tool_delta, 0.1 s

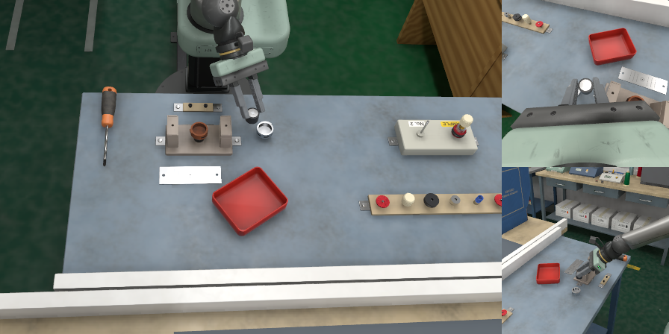R 104 968 740, 37 68 -64, -86 0 -51, 28. Base. Camera 1067, 9 85 52, 99 -10 0

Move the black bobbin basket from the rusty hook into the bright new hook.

R493472519508501493473 B500500500
